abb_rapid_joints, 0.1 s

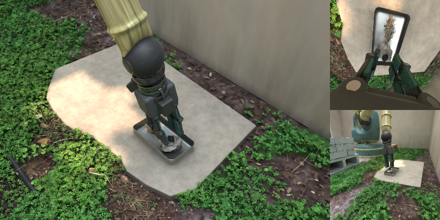R joints 113 21 -27 93 -114 15 6, 678 -660 95, 18 -14 -97, 97 -12 20, 34. Torso joints 33. Camera 278 -1078 721, 49 53 -69, 74 -67 1
MoveAbsJ [113.5,20.8,-26.5,92.8,-113.7,15.3,6.4], vmax, fine, tool0;
g_MoveTo 34.0;
Set_torso [32.8];

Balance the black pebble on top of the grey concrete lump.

MoveAbsJ [117.1,18.8,-29.1,96.2,-113.8,16.8,6.6], vmax, fine, tool0;
